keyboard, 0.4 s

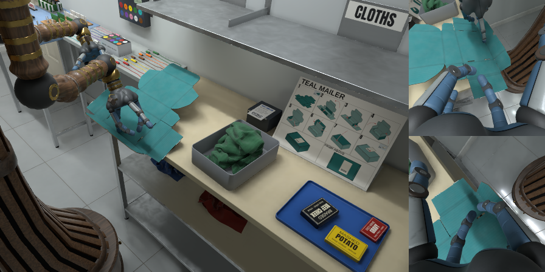R -253 805 1064, 40 83 -38, -60 55 58, 195, tips 0 -132 168, 15 0 179, 2 138 162, -15 0 179. L -450 729 1380, 48 58 -66, -50 -44 -75, 195, tips 0 150 153, 15 0 179, 0 -93 179, -15 0 179. Base. Camera 1733, 2 61 79, 100 -4 0

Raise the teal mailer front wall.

R> f1 middle -7 4 -2 L> d33 f2 w26 k12 q11 j1 x1
